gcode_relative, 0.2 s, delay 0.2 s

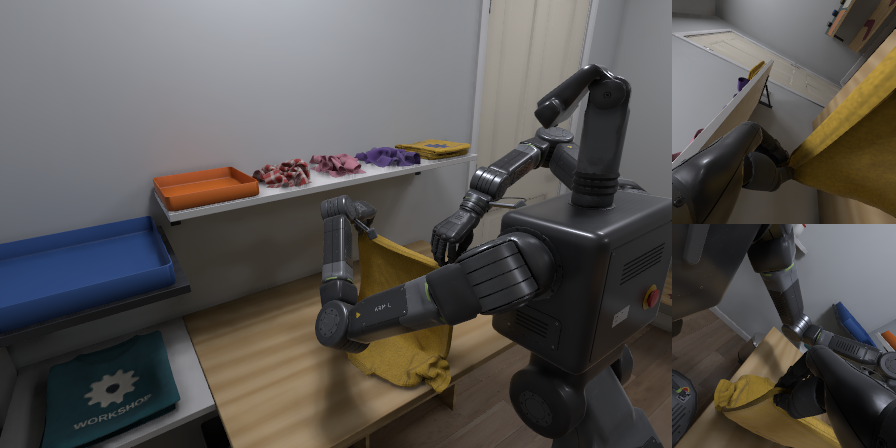R 252 55 1068, 7 12 -99, -6 99 11, 0, tips 14 36 125, 20 49 125, 4 49 126, -13 47 122, -28 49 109. L 580 81 1068, 53 -26 -81, -16 90 -40, 0, tips 15 -39 125, 20 -52 126, 4 -49 126, -12 -47 122, -28 -49 109. Base. Camera -305 694 1493, 81 -47 -35, -52 -85 -5

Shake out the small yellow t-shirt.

T1 G91 G1 X3.9 Y-21.6 Z-19.6 A1.3 B-0.6 C-0.5 S0.0
T2 G91 G1 X4.4 Y-24.7 Z-19.0 A-0.1 B0.6 C-0.8 S0.5
